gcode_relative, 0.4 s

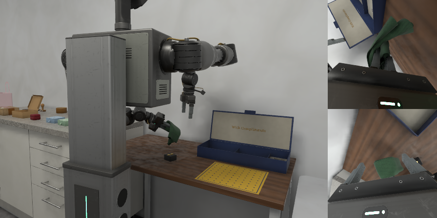R 578 -98 223, 13 10 -99, -76 -62 -16, 105. L 521 -19 133, 56 -69 -46, 16 64 -75, 12. Base. Camera -773 -544 420, 91 40 -12, 41 -91 2

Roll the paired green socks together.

T1 G91 G1 X-0.7 Y1.2 Z-0.6
T2 G91 G1 X-0.6 Y0.3 Z-1.3 A-25.2 B29.1 C11.3 S7.3
